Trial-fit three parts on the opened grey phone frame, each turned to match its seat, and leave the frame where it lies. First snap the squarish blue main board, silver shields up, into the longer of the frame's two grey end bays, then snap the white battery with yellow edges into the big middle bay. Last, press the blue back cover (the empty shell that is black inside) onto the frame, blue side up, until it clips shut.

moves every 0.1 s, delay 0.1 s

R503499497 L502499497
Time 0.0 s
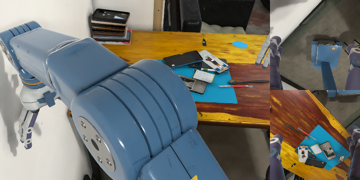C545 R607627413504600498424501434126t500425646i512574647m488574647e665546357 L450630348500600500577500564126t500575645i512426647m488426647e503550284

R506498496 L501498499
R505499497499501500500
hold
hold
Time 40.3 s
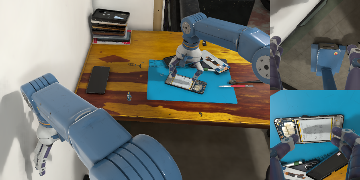C545 R548681448498600503409497541065t500459645i512540647m488540647e593607375 L449661348500600500577500564126t500575645i512426647m488426647e503583284

hold
R506501491
hold
Rt500496500i500503500m500503500
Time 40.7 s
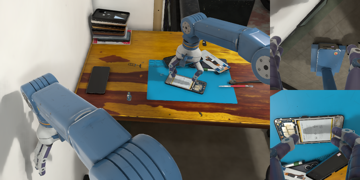C545 R548681447498600502409497541065t500459645i512540647m488540647e593607375 L449661348500600500577500564126t500575645i512426647m488426647e503583284

Rt500480500i500519500m500519500
Rt500459494i500541495m500540495
Rt500449484i500549487m500553484
Rt500460481i500542482
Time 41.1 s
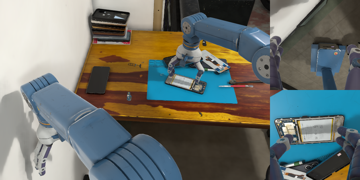C545 R548681447498600502409497541103t500439645i512559647m488559647e593606375 L449661348500600500577500564126t500575645i512426647m488426647e503583284

Rt500477485i500525485m500525485
Rt500493493
Rt500494494
hold
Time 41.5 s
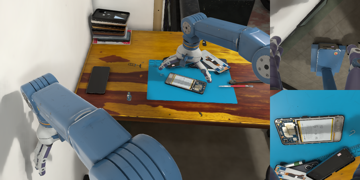C545 R548681447498600502409497541126t500400628i512601630m488600630e593606375 L449661348500600500577500564126t500575645i512426647m488426647e503583284

R506501492500506500500t500499500i500499501m500499501
R506501492499517500500t500504503i500497503m500497503
R506501491499528501500t500501501i500499501m500499501
R505502490498538502500t500503502i500497502m500497502
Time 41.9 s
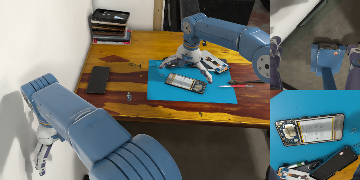C545 R548681447498600502414497550126t500399627i512600630m488601630e594606375 L449661348500600500577500564126t500575645i512426647m488426647e503583284

R501501491497543504500t500505504i500495503m500495503
R497502493497545506500t500503503i500498501m500497501
R494502498498545508500t500502502m500499500
R492501503499545510500t500499500i500502499m500501499
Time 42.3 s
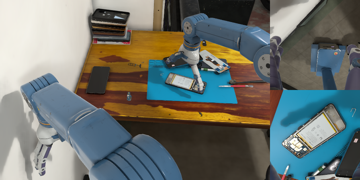C545 R546682447492600501464496593126t500403630i512596633m488596633e594605375 L449661348500600500577500564126t500575645i512426647m488426647e503583284

R492500510501545512500i500500499
R492500518504545513500
R495500525507545513500t500501500
R500500531509544513500t500501500
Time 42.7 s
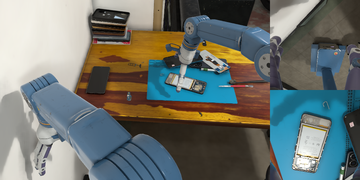C545 R541682455479597512528494596126t500402630i512595633m488597632e595607376 L449661348500600500577500564126t500575645i512426647m488426647e503583284

R508500536512544512500
R518500540515544511500i500502499
R525499539517541509500
R530498535517537506500
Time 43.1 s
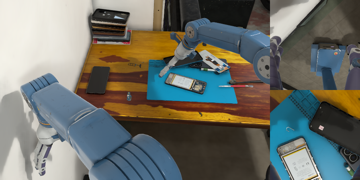C545 R543683473480589541580491559126t500403630i512596633m488597632e596610377 L449661348500600500577500564126t500575645i512426647m488426647e503583284

R527498524514528503500
R520498511509517501500
R514499501505509500500
hold
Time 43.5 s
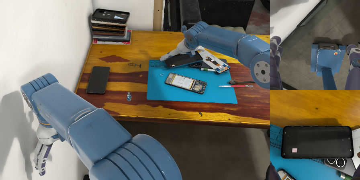C545 R550682484492581558595489528126t500403630i512597632m488597632e595614378 L449661348500600500577500564126t500575645i512426647m488426647e503583284

R507498492
hold
hold
R506504492502500500500
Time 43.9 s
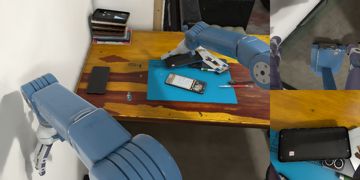C545 R551682485494580559596489526126t500403630i512597632m488597632e595614378 L449661348500600500577500564126t500575645i512426647m488426647e503583284

R506509492502499501500
R506512492
R505511493
R505509493
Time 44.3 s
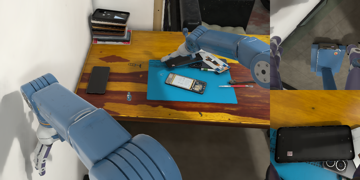C545 R552686485492579560596489527126t500403630i512597632m488597632e595615378 L449661348500600500577500564126t500575645i512426647m488426647e503583284

R505506492
hold
R505499493
hold
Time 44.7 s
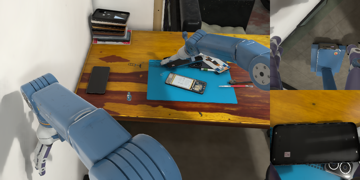C545 R552689485492579560596489527126t500403630i512597632m488597632e595616379 L449661348500600500577500564126t500575645i512426647m488426647e503583284

R505499493
Rt500505505i500493504m500494504
Rt500501501i500499501m500499501
Rt500504502i500497502m500497502
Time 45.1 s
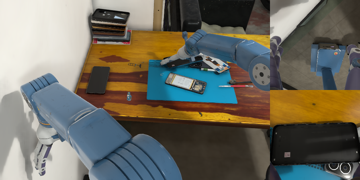C545 R551689485492579560596490527126t500404631i512594634m488594634e595616379 L449661348500600500577500564126t500575645i512426647m488426647e503583284

Rt500508505i500494503m500494503
Rt500510507i500492505m500491505
Ri500493504
Rt500510506i500494503m500493503
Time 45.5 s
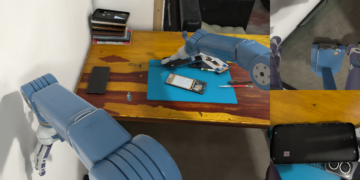C545 R551688485491579561596490527126t500408634i512588637m488589637e595616379 L449661348500600500577500564126t500575645i512426647m488426647e503583284

Rt500509505i500494503m500492504
hold
hold
R506497493m500491505 L514504505502501495500t500488500i500512500m500512500
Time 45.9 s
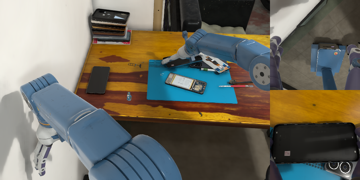C545 R551688485492579560596490527126t500410635i512582641m488589637e595616379 L449661348500600500577500564126t500575645i512426647m488426647e503583284

R506493493 L529510514504502490500
R506488493t500507504 L543514522506504485500t500489500i500511500m500511500
R506483492m500489506 L552515527509504481500t500493499i500510499m500510499
R505477487498496499500 L557513529510504479500t500494500i500511500m500511500
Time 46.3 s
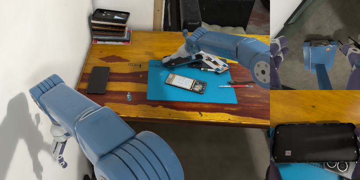C545 R552685484492579560596489527126t500411636i512581641m488589636e596612378 L465666357519598508577480560104t500561646i512441647m488441647e505585288

R504474481495490498500 L558511530511504478500t500494500i500511500m500511500
R502475472491479497500 L558507530512504478500t500494500i500512500m500512500
R501479462489469497500 L556504529513503478500t500493500i500512500m500512500
R500480458489463496500 L553501528513501478500t500492500i500512500m500512500
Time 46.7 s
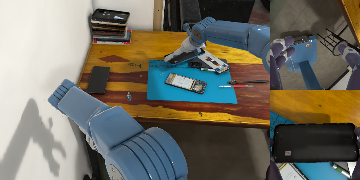C545 R551676477483584551587489547126t500411636i512581641m488589637e600603377 L485670370544588519571453552085t500555646i512453647m488453647e507589293

R499481458491462495500 L551498528513501479500t500491500i500512500m500512500
R498482459493462497500i500499501m500488506 L548495528514500479500t500491500i500512500m500512500
R498482458496461500500 L546494527514499479500t500491500i500512500m500512500
R499482458498460503500 L543491526515498480500t500491500i500512500m500512500
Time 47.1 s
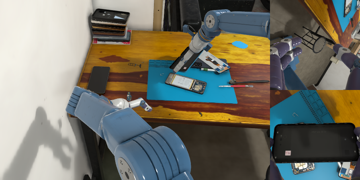C545 R549668458464590525544493590126t500411636i512581641m488589637e611588373 L506668385568564535552424538057t500543646i512469647m488469647e510597299

R498482459499460505500 L541489525515498480500t500489500i500505500m500505500
R498483460498461507500 L536488524515496481500t500488500i500505500m500505500
R497483460497461508500t500506504i500499500m500487507 L533487524515495481500t500488500
R497483459497460510500 L529485523515494481500t500496499i500505499m500505499
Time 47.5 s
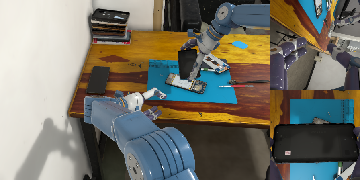C545 R548662443451587502496495600126t500411636i512580642m488589637e616584371 L519664396578540548532408524038t500531646i512476647m488476647e512601303

R497483460496462510500 L525485520514493482500t500485495i500513496m500513496
R493484460495464509500t500508505i500499501 L521486518513493484500t500494499i500503499m500503499
R488486460494468508500 L516489515511493487500t500486496i500508498m500508498
R481492464495479505500 L511491510509494490500t500504502i500493502m500493502
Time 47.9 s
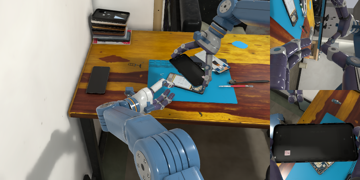C545 R545655426448580470447497585126t500410636i512579642m488587638e617585372 L528658406580511560509401507019t500520644i512484645m488484645e516607307

R476496468497489503500t500509505i500498501m500486507 L507494505506496493500t500505502
R473498472499496501500 L504495501503498496500
R473498475
R480499481 L503498497
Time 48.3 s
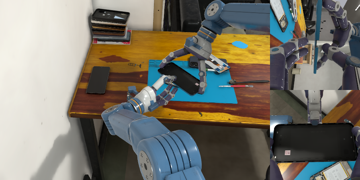C545 R535654414451577460434497575126t500410636i512578643m488587638e609584369 L530656409577500564500400500028t500523645i512478646m488478646e518610308

R489499488t500508504m500487506
R497499495t500506503i500502499m500489505
R501499497t500505503i500504498m500492504
Ri500505498m500493503
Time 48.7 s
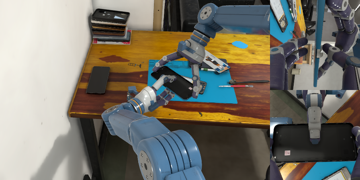C545 R531654410450577460435497576126t500409636i512578643m488587639e605582366 L530656409577500564500400500029t500523645i512478646m488478646e518610308

Rt500508505i500501500m500491505
Rt500511506i500496502m500488506
Rm500487506
Rm500486507 L503498497
Rt500509505 L504497496
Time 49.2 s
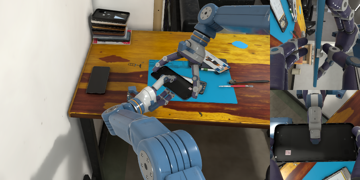C545 R531654410450577460435497576126t500411637i512577644m488588638e605582366 L530656409577500564500400500029t500523645i512478646m488478646e518610308

hold
Rt500506503i500502499m500489505
Rt500505503i500504498m500490505
Rt500504502i500505497m500492504
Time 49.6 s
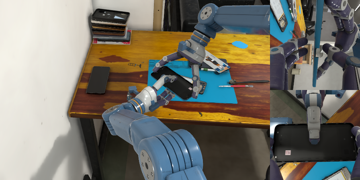C545 R531654410450577460435497576126t500410636i512579643m488588638e605582366 L530656409577500564500400500029t500523645i512478646m488478646e518609308

Rt500505503i500503498 Lt500496500i500505500m500505500
R502498498t500508505i500499501m500489506
R502497498t500512507i500495503m500486507 Lt500496500
R502497499i500494503 Lt500496500i500505500m500505500
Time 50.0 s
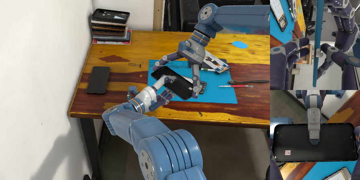C545 R531654410450577460435497576126t500410637i512581642m488588638e605582366 L530656409577500564500400500022t500520645i512482646m488482646e518609308

Rt500510505i500496501m500487506 Lt500496500i500505500m500505500
R502499498t500497498i500508496m500505497 Lt500496500i500505500m500499500
Rm500509496 Lt500496500i500505500m500498500
Lt500496500i500505500
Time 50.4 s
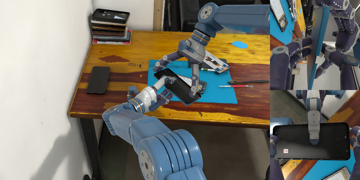C545 R531653410450577460435497576126t500417640i512580642m488580642e605582366 L530656409577500564500400500013t500515645i512487647m488484647e518609308

Lt500496500i500505500
Lt500496500i500505500
Lt500496500i500505500
Lt500496500i500504500
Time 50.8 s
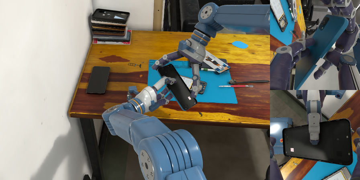C545 R531653410450577460435497576126t500414638i512585640m488585640e606582366 L530656409577500564500400500005t500510645i512493647m488482647e518609308

Lt500496500
Lt500499499i500501499m500502499
Lt500496498i500504498m500506499
Lt500492495i500508496m500509497
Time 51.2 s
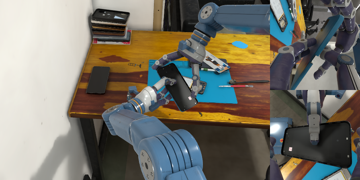C545 R531653410450577460435497576126t500414638i512585640m488585640e606582366 L530656409577500564500400500001t500507645i512495646m488483646e518609308

Lt500491495i500508496
Lt500491496i500509496m500506498
hold
Rt500497498i500503498m500503497
R501496498502500498500t500485488i500517489m500517489 L503498497507500505500
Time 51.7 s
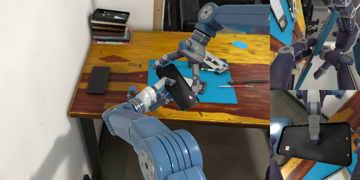C545 R531653410450577460435497576126t500414638i512585640m488585640e606582366 L530656409577500564500400500000t500506644i512496646m488486646e518609308

R500491499505499494500t500485487m500517489 L503498497516500512500
R499488500509498489500 L503498496526500520500
R498488500512497485500 L502498496535501527500
R497491500514497483500 L502498497539501530500
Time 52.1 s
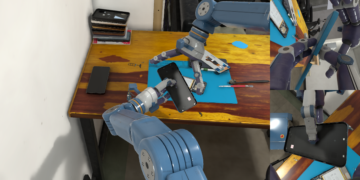C545 R531651411457583464433498574126t500400627i512601630m488601630e603580363 L530656409576500564517403480000t500506644i512496646m488486646e518609308

R496493501515497482500i500501499 L502498497540500531500
R496496501515497483500 L503499497540500531500
R498499500513497485500 L503498497540500530500
R499501499510498488500 L503498497540501531500
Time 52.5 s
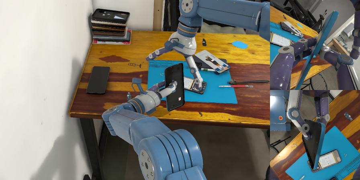C545 R529648412483597484429499570126t500399626i512602629m488602629e592579355 L530656409577500564556452433000t500506644i512496646m488486646e518609308

R500502499506499492500 L502498497540501531500
R501503498503499496500 L502498497540500531500
R502505498 L503499497540500531500
R502507497 L504498497540500531500
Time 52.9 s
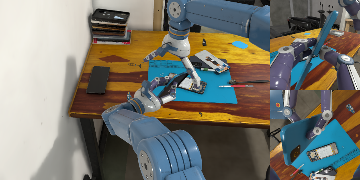C545 R528649413493599492428501569126t500399626i512602628m488602629e589580354 L530656409577500564563512424000t500506644i512496646m488487646e518609308

R503509497 L503498497540501530500
R502510497 L502498497537501528500
R502511498 L502499497533500525500
R502510497 L503498497526500520500
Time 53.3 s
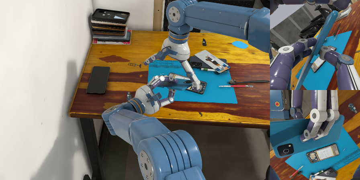C545 R528654413493599492428501569126t500399626i512602628m488602629e588581354 L530656409577500564540578452000t500506644i512496646m488487646e518610308

R502507497 L503498497518500514500
L503498497509500507500
R502501498
R502500498
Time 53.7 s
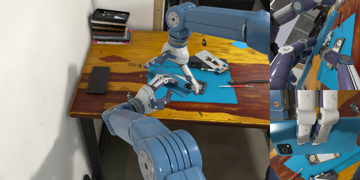C545 R529656413493599492428501569126t500399626i512602628m488602629e588581354 L530656409577500564524593471000t500506644i512496646m488487646e518610308

L503498497500501500500
hold
hold
R502500497500501500500t500503503i500496503m500496502
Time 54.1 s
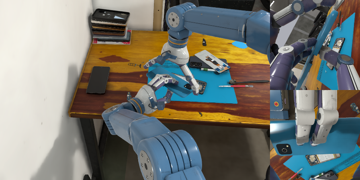C545 R529657413493599492428501569126t500399626i512602628m488602629e588581354 L530656409577500563524593471000t500506644i512496646m488487646e518610308

R502501497500501499500t500511510i500487508m500487508
Rt500511510i500487508
R502500497500500499500t500511509i500488507m500488507
Rt500505504i500490507m500490506
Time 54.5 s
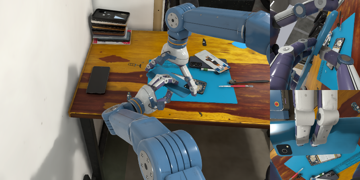C545 R529657413494599492428501570126t500407634i512592635m488592635e588582354 L530656409577500563524593471000t500506644i512496646m488487646e518610308

Rt500501501i500499501m500498501
Rt500505503i500497501m500497502
Rt500509505i500495502m500494503
Rt500511506i500492504m500492505
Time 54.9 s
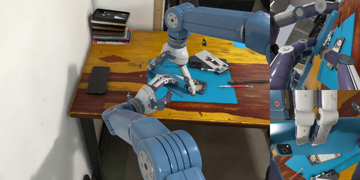C545 R529657413494599492428502570126t500409636i512590637m488589637e587582354 L530656409577500563524593471000t500506644i512496646m488487646e518610308

Rm500491504
Rt500511506i500491505m500490505 Lt500494497i500507497m500504498
Lt500498499i500502499m500501499
Rm500491505 Lt500501500i500499500m500499500
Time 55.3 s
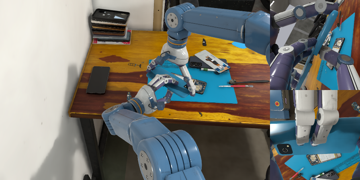C545 R529657413494599492428502570126t500410636i512589637m488589637e587582354 L530656409577500563524593471000t500506644i512496646m488487645e518610308

Lt500503500i500496500m500496500
Lt500504500i500495500m500495500
Lt500516500i500483500m500488501
Lt500518500m500492501
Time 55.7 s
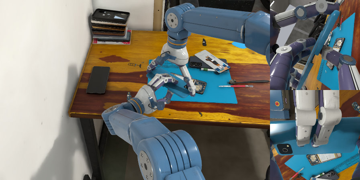C545 R529657413494599492428502570126t500410636i512589637m488588638e587582355 L530656409577500563524593471011t500514645i512489646m488481646e518610308

Lt500512501m500497501
Lt500503501i500495501
Lm500501500
R503499498 L502498496
R510499503 L500498494t500499500
